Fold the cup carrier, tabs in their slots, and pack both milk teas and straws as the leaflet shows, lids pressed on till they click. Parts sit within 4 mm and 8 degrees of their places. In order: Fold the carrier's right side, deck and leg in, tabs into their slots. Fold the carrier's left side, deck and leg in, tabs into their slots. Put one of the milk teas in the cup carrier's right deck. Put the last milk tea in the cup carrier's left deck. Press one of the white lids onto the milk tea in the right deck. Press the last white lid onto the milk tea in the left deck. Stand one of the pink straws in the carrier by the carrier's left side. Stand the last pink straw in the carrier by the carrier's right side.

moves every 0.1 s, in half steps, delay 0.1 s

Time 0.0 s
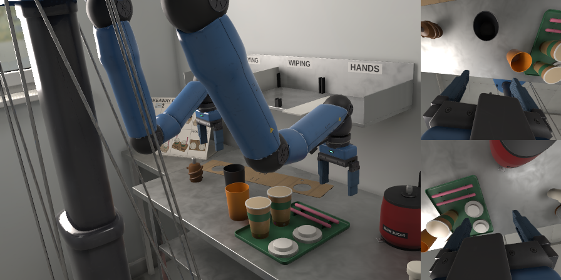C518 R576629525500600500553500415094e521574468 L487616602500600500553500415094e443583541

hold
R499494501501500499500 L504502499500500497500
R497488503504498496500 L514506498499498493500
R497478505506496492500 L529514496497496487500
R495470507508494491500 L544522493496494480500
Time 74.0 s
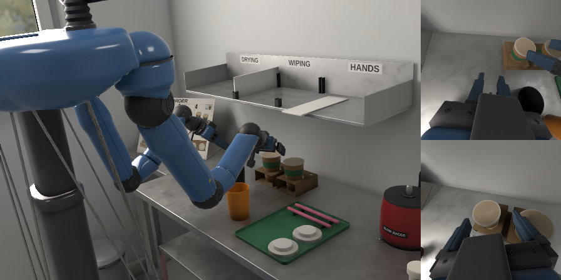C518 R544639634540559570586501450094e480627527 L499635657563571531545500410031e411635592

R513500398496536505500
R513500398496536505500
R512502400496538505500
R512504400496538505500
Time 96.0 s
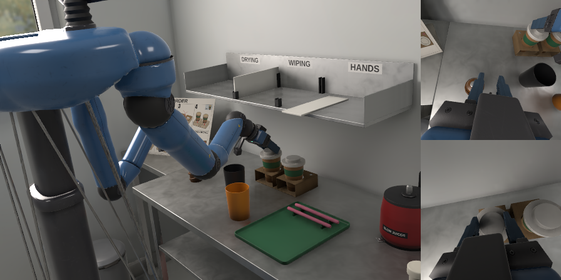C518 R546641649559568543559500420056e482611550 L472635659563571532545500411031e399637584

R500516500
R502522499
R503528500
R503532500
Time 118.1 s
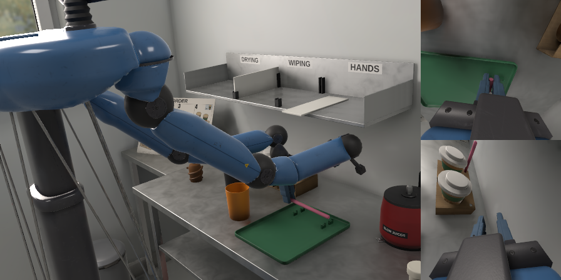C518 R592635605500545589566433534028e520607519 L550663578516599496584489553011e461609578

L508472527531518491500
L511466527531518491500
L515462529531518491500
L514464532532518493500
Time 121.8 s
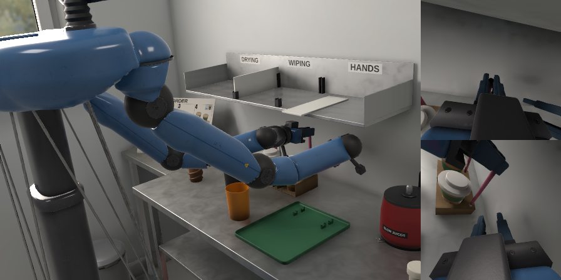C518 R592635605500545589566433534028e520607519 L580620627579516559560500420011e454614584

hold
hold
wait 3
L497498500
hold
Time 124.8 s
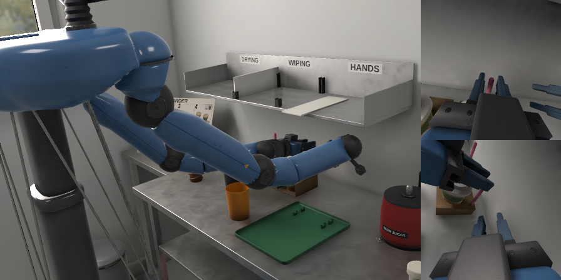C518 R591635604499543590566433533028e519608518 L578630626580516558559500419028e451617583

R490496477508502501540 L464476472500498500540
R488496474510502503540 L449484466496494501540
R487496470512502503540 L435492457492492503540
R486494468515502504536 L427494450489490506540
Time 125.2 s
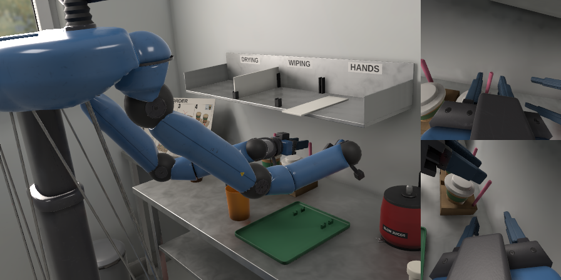C518 R589634599501537593568432527072e515614513 L567627618577519560562499421050e442624579

R483494465515502504500 L420492448488490507540
R483494468512500503500 L417492447487490510529
R487494472511500502500 L417494447487492510500
R490494477511502502500 L423494451487492510500
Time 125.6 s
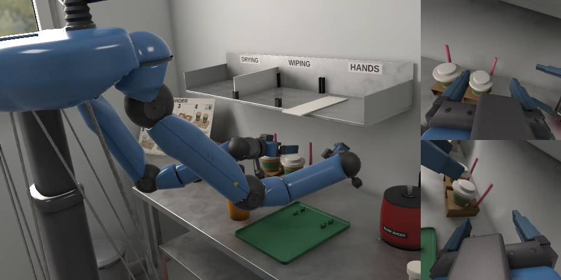C518 R586633592501527596570431519094e510619508 L549625606572530563567495426094e430630574

R491498482510502503500 L430496458489492508500
R494498485 L449498469492494506500
R496498488503500500500 L467498480495496504500
R498498494503500500500 L484500492
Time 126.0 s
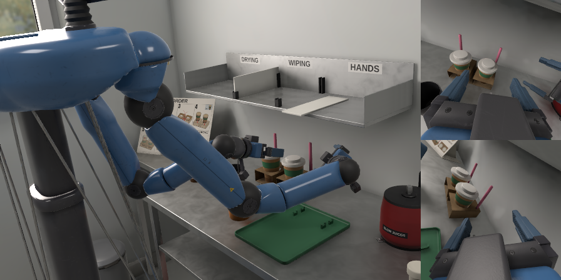C518 R584632588502523597571431515094e507621506 L537624599568538563570494429094e424633572

L496500498
L500500500
hold
hold
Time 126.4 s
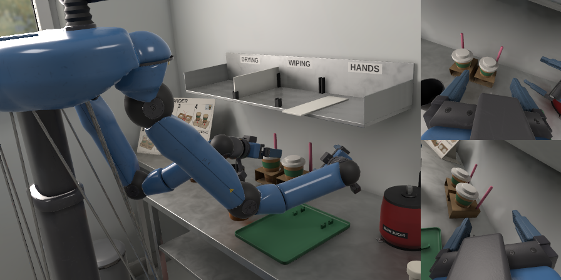C518 R584632588501522598571431514094e507621506 L536624599568538563570494429094e423633572

hold
hold
hold
hold
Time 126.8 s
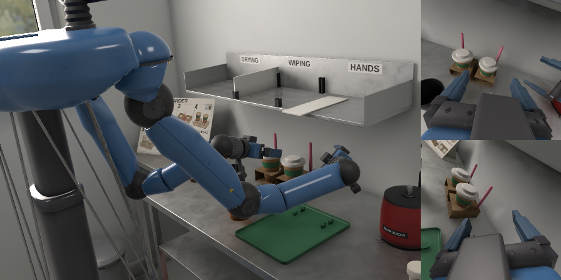C518 R584632588501522598571431514094e507621506 L536624599567538563570494429094e424633572

hold
hold
hold
hold
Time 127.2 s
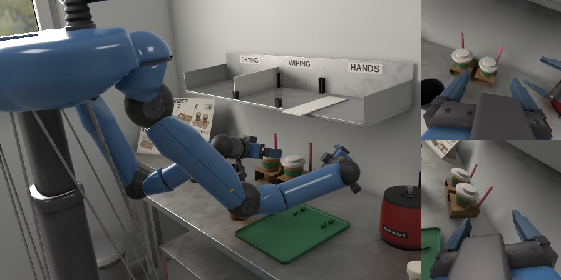C518 R584632588501522598571431514094e507621506 L536624599567538563570494429094e424633572

done
